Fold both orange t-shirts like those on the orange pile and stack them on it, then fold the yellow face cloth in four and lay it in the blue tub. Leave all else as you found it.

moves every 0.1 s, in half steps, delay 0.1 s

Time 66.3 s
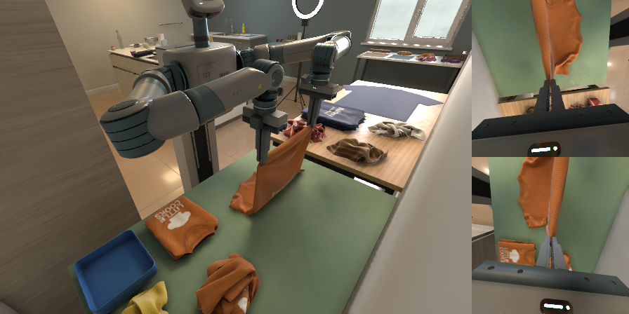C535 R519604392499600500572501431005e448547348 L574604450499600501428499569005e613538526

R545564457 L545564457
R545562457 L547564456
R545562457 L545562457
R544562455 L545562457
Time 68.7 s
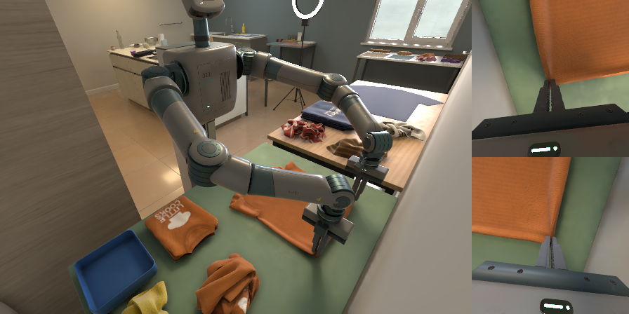C535 R561667351499600500572501431005e479581364 L617667409499600500428499569005e601576490

hold
R502502499
L498500501
R498500501
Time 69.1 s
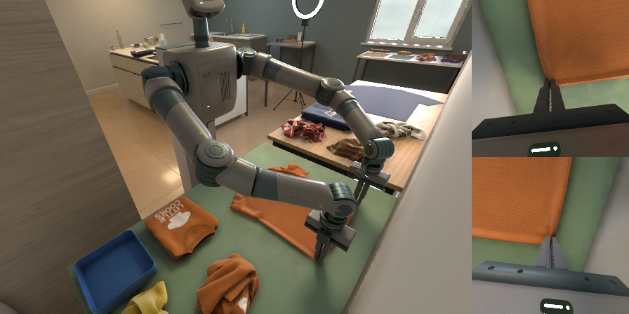C535 R563671349499600500572500431005e482583366 L619671408499600500428499569005e598579487

hold
hold
L498498501500500500523
hold
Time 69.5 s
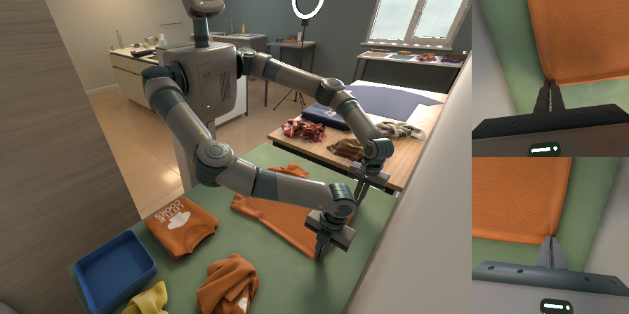C535 R563671349500600500572500431005e482583366 L619671407500600500428500569005e598579487

hold
hold
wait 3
L497476504499500498512
L497454504
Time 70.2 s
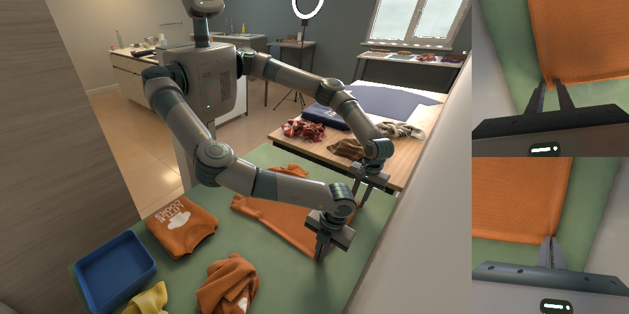C535 R563671349500600500572500431005e482583366 L619671407500600500428500569028e598579487

L494426506499498498500e516458512
L490410510500496500500e519450517
L477404520500490500500e524444528
L464406529500486500500e527448537
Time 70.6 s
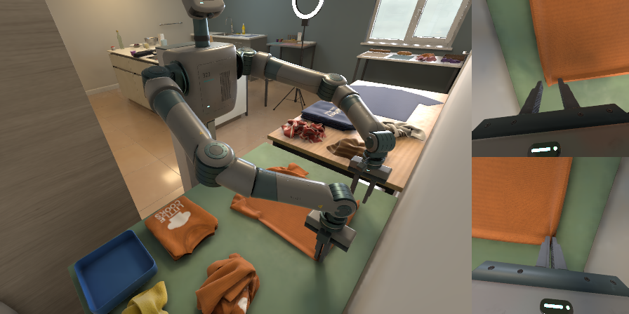C535 R563671349499600500572500431005e482583366 L618663408501600499427501569040e601573490

L447412541500482500500e529450548
L433416553501482502500e529452557
L420422562501482502500e527458558
L410428568501482502500e525460557
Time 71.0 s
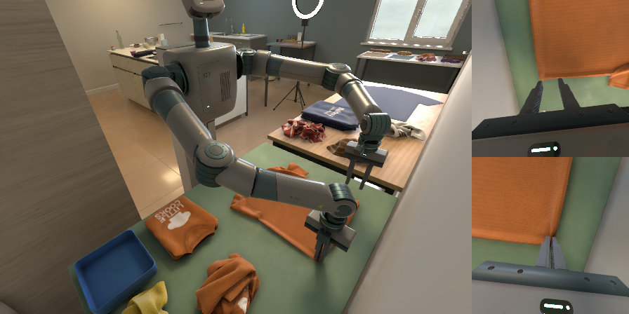C535 R563671349499600500572500431005e482583366 L612648413501600499422501562040e606564498

L402436570501482502500e521462555
L397442570501482502500
L400452567501482502500
L401460561501482502500
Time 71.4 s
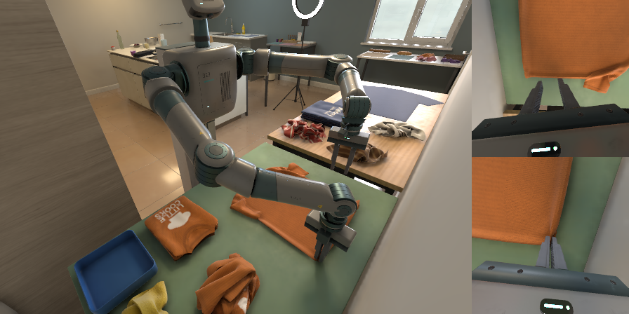C535 R563671349499600500572500431005e482583366 L597638424501600499416502554040e610557508

L402466554501486502500
L398472547502488504500
L393476538502490504500
L388478532501492502500e493490474
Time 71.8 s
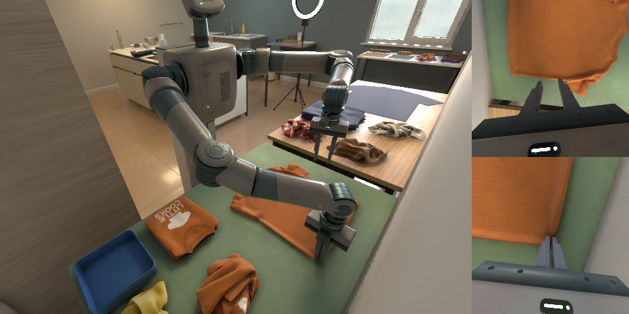C535 R563671349499600500572500431005e482583366 L582632433501600498412502547040e612555512

L382482526501492502500e488488461
L382484522501492502500
L393490518
L412492514501494502500
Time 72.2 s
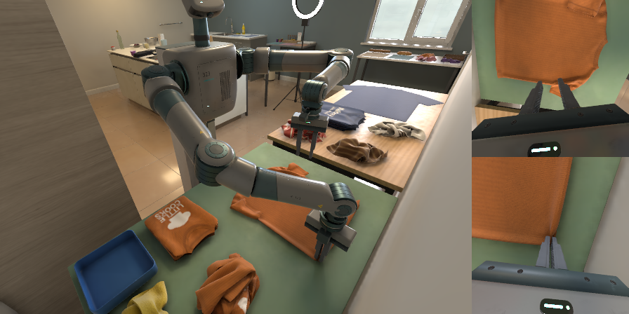C535 R563672349499600500572500431005e482583366 L564629437501600499410501543040e611553508

L441496510
hold
hold
hold
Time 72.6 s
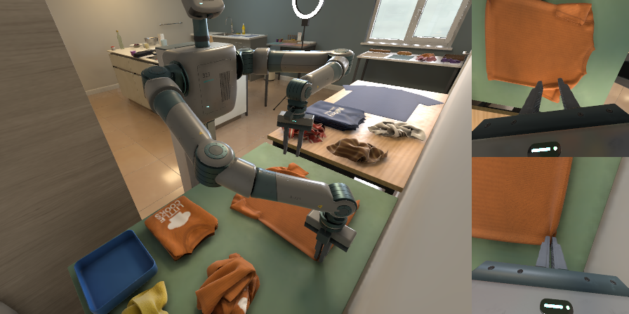C535 R563671349500600500572500431005e482583366 L553628439501600499408501540040e609552503

hold
hold
hold
L497498499
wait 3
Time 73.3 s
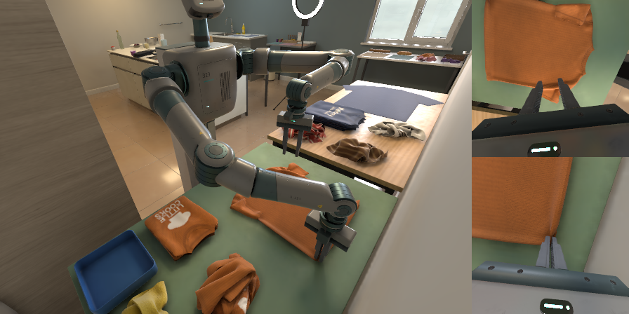C535 R563671349500600500572500431005e482583366 L553628439500600499408500540040e609552502

hold
L487498493500492500500
L472500483500484500500
L452502471502474499500
L439506463502466499500
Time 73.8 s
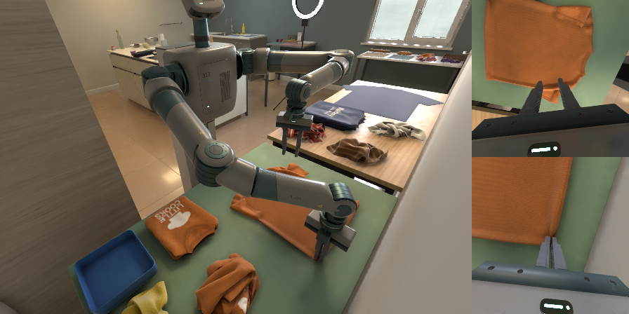C535 R563671349499600500572500431005e482583366 L552628438500600499407500537040e608552501

L429510459500462500500
L426514456500458500500
L427518458500458500500
L425522459500458500500
